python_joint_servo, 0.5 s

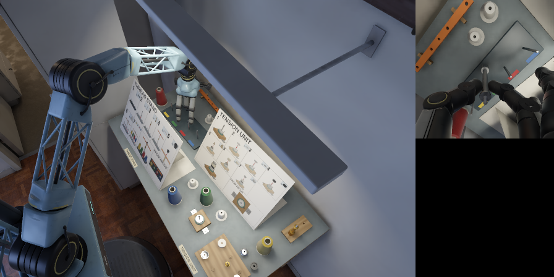R joints -48 48 -22 76 19 59 154, 716 460 959, 0 0 -100, -66 -75 0, 7, tips 0 -16 175, 30 95 177, 0 15 178, -30 95 176. Torso joints 490. Base. Camera 419 -375 1982, 23 51 -83, 90 -44 -2
arm.servo_j([-0.843, 0.835, -0.390, 1.334, 0.332, 1.037, 2.693])
arm.gripper.move(0.007)
arm.move_thumb(0.000, -0.016, 0.175)
arm.move_index(0.030, 0.095, 0.177)
arm.move_middle(0.000, 0.015, 0.178)
arm.move_ring(-0.030, 0.095, 0.176)
torso.move(0.490)
base.move(0.000, 0.000, 0.000)

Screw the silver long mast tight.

arm.servo_j([-0.801, 0.823, -0.313, 1.332, 0.263, 1.028, 2.395])
arm.gripper.move(0.011)
arm.move_thumb(0.000, -0.018, 0.175)
arm.move_middle(0.000, 0.018, 0.177)
